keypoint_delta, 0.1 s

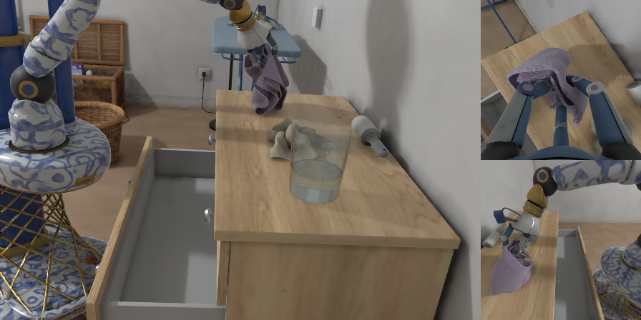R 98 311 1428, 46 76 47, 56 16 -81, 8, tips 0 -10 147, 12 7 148, -11 7 147. Camera 781, 3 41 91, 100 -7 0

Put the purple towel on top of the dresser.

R531530507485491529524502473t500534475i460477461m539477462
